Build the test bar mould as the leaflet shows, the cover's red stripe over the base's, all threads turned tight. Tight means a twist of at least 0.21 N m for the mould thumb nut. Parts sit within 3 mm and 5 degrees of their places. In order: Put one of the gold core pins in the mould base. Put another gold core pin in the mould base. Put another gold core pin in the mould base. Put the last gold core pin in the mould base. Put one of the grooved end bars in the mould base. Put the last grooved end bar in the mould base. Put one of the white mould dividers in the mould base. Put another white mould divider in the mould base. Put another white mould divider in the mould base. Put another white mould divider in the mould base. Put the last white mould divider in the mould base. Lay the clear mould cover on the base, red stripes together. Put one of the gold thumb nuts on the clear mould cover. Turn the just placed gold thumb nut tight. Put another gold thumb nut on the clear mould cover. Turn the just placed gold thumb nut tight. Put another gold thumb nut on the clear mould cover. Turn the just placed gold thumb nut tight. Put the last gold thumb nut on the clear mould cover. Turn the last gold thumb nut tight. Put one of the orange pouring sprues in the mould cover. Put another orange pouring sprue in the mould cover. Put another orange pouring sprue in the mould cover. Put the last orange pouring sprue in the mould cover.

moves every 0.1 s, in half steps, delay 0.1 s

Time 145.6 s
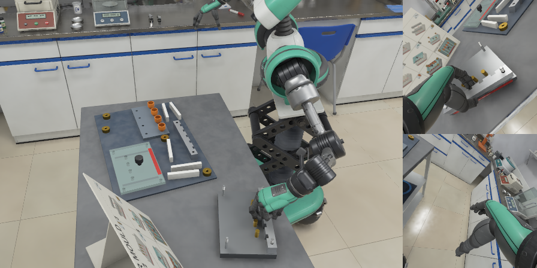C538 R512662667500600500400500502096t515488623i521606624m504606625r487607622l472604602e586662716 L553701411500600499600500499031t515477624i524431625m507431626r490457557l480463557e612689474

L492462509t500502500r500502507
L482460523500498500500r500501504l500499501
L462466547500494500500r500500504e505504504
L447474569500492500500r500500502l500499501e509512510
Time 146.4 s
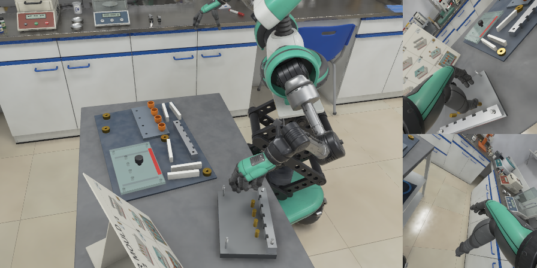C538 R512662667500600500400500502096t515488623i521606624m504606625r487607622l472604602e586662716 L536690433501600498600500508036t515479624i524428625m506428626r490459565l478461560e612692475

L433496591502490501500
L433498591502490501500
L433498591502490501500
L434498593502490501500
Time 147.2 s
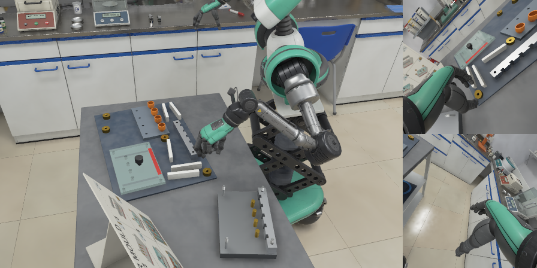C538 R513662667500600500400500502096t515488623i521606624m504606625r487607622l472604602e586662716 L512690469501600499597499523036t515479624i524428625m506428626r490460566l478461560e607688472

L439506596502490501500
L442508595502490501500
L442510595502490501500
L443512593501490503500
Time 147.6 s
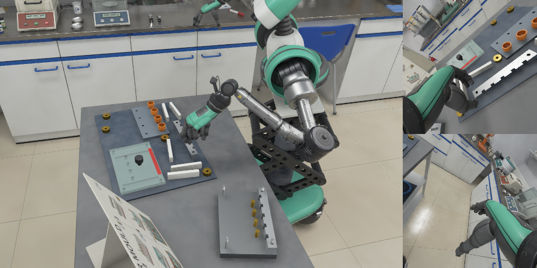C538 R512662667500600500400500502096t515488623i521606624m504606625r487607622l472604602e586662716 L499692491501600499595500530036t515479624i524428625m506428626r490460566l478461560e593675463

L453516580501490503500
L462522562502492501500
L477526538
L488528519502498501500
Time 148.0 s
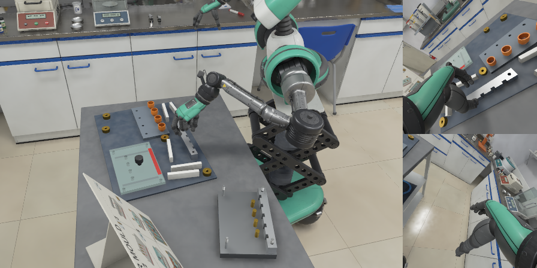C538 R512662667500600500400500502096t515488623i521606624m504606625r487607622l472604602e586662716 L491697504501600499594500535036t515479624i524428625m506428626r490460566l478461560e581657460

L498520506
hold
hold
L500498500
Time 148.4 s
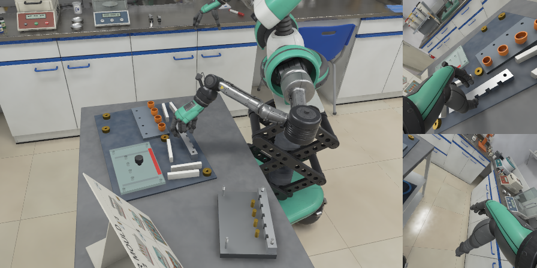C538 R512662667500600500400500502096t515488623i521606624m504606625r487607622l472604602e586662716 L491699505500600500593500536036t515479624i524428625m506428626r490460566l478461560e581656460

hold
L500506500
L500516500
L500524500
L500524500
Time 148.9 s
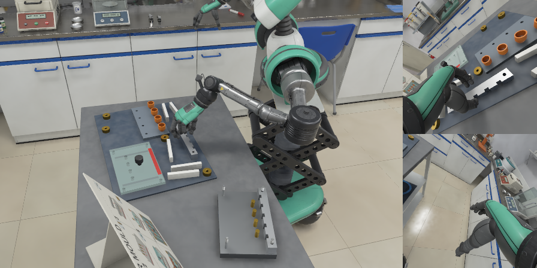C538 R512662667500600500400500502096t515488623i521606624m504606625r487607622l472604602e586662716 L491702505500600500593500536036t515479624i524428625m506428626r490460566l478461560e581657460

L500520500
L500514500
L500506500
hold
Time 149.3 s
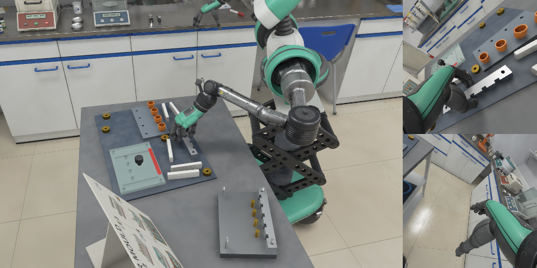C538 R512662667500600500400500502096t515488623i521606624m504606625r487607622l472604602e586662716 L490705505500600500593500536036t515479624i524428625m506428626r490460566l478461560e581657460

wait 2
Lt500497500i500503500m500504500
Lt500495500i500505500m500506500
Lt500495500i500505500m500506500
Lt500495500i500505500m500506500
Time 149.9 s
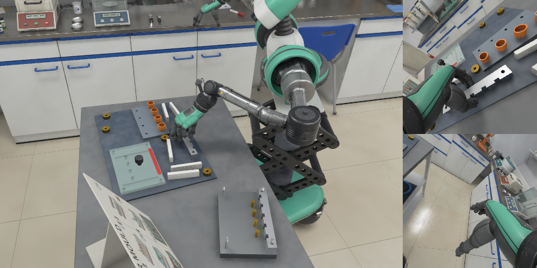C538 R512662667500600500400500502096t515488623i521606624m504606625r487607622l472604602e586662716 L491705505500600500593500536029t515476624i524431625m506432626r490460566l478461560e581657460

Lt500496500i500505500m500506500
Lt500496500i500505500m500506500
Lt500495500i500506500m500501499
Lt500498500i500506500
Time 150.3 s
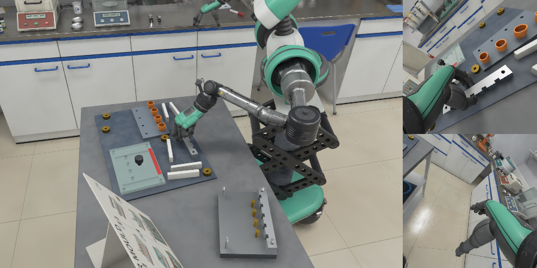C538 R512662667500600500400500502096t515488623i521606624m504606625r487607622l472604602e586662716 L490705505500600500593500536019t515471625i524437626m506438626r490460566l478461560e581657460

Lt501494498i499504499m500506498
Lt502481493i498510496m499512496r500500498l501500498
Lt504469487i497515493m499517493r500500497
Lt504468485i497516493m499517491r500500497l501499497
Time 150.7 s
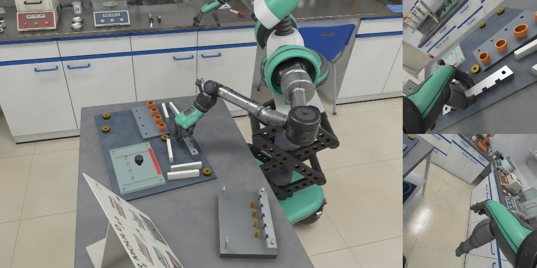C538 R512662667500600500400500502096t515488623i521606624m504606625r487607622l472604602e586662716 L490705505500600500593500536013t515468624i523440625m506440625r490460565l479461559e581657460

Lt504468486m499517492r500500497
Lr500500497l501500498
Lr500500497l500500498
Lr500500497l500500498
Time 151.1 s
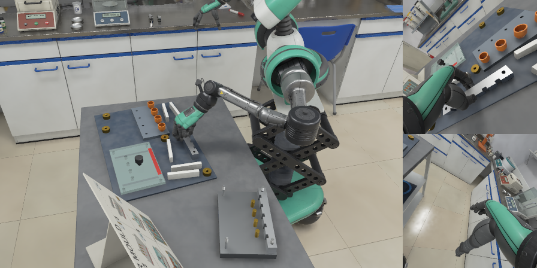C538 R512662667500600500400500502096t515488623i521606624m504606625r487607622l472604602e586662716 L491705505500600500593500536012t515468624i523440625m508441625r490460561l479460556e581657460

hold
Lr500499497l500499498
Ll502502502
hold
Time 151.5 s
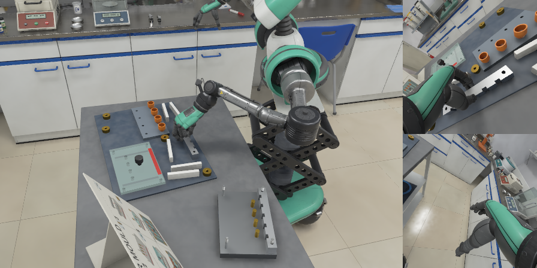C538 R512662667500600500400500502096t515488623i521606624m504606625r487607622l472604602e586662716 L491705505500600500593500536012t515468624i522440625m508441625r490459557l479460553e581657460

hold
Ll502502503
hold
Ll502502503
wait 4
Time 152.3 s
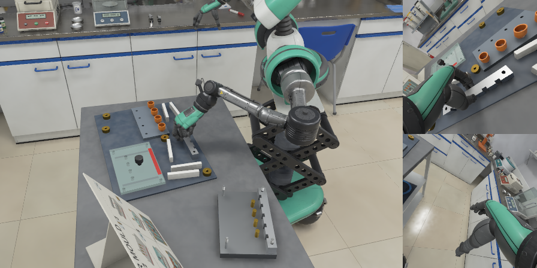C538 R512662667500600500400500502096t515488623i521606624m504606625r487607622l472604602e586662716 L491705505500600500593500536012t515468624i522440625m508441625r490459557l481465559e581657460

L500486500
L502474496
L504462485499502502500
L512456468500504500500e530540500
L523456442500506500500
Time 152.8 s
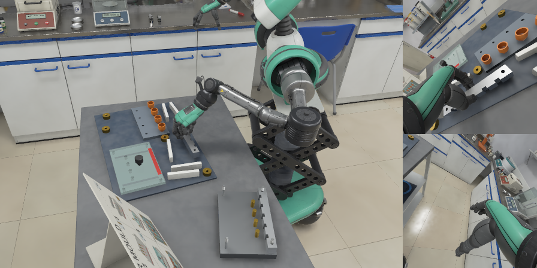C538 R512662667500600500400500502096t515488623i521606624m504606625r487607622l472604602e586662716 L491701504500600499594500535012t515468624i522440625m507441625r490459557l481465559e582659460

L529460421499508497500
L533462408500510500500
L535466402500512500500
L539472399500512500500
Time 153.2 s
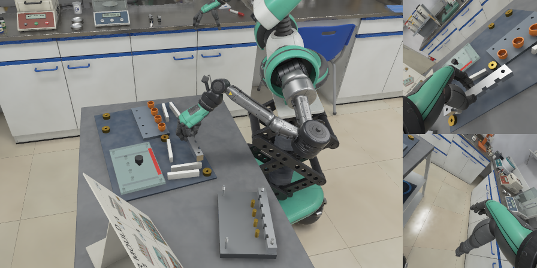C538 R512662667500600500400500502096t515488623i521606624m504606625r487607622l472604602e586662716 L497693487500600500596500529012t515468624i522440625m507441625r490459557l481465559e595677464

L538474397499512497500
L538476397499512497500e522524514
L537478398498512499500e518512510
L537480398500512500500
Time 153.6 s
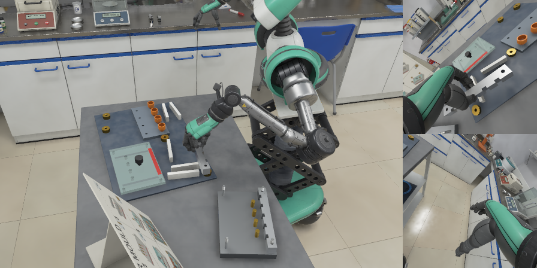C538 R512662667500600500400500502096t515488623i521606624m504606625r487607622l472604602e586662716 L504688466501600500598499521012t515468624i522440625m507441625r490459557l481465559e600683467

L538482397500512500500
L536484396498512499500
L536486396498512499500
L538488397498514499500
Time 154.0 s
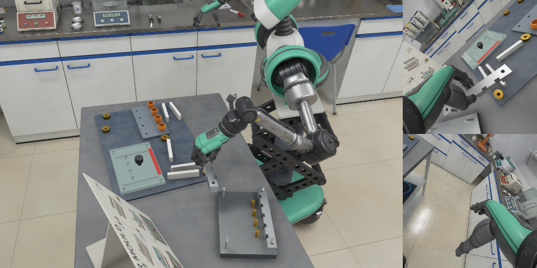C538 R512662667500600500400500502096t515488623i521606624m504606625r487607622l472604602e586662716 L511685445501600500599499512012t515468624i522440625m507441625r490459557l481465559e600683467

L538490397498512499500
L537492398498512499500
L535496402498512499500
L531504418498510499500e488468486
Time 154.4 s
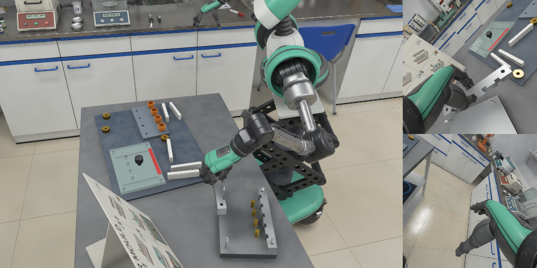C538 R512662667500600500400500502096t515488623i521606624m504606625r487607622l472604602e586662716 L518684424501600500600499503012t515468624i522440625m507441625r490459557l481465559e597679465

L524510434498508499500e492470488
L515518459
L507522479
L502516494
